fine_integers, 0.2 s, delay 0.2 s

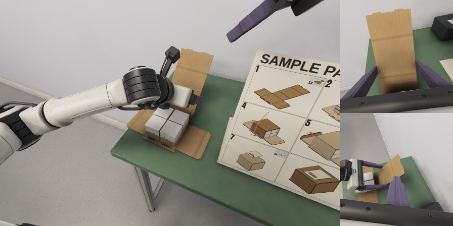R 582 -33 275, 38 52 -77, 80 -60 -1, 0. L 572 81 76, 75 -19 -63, -25 -97 0, 111. Base. Head 14 46. Camera 148 19 426, 67 17 -72, 24 -97 0
58222,-3302,27498,-24046,-12077,-8691,0,57222,8052,7598,27217,-3367,12951,11076,0,0,0,2428,8038

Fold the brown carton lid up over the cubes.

64004,416,24582,-24054,-12058,-8756,0,56547,8117,8035,26705,-3463,13822,10387,-1,0,0,2421,8039
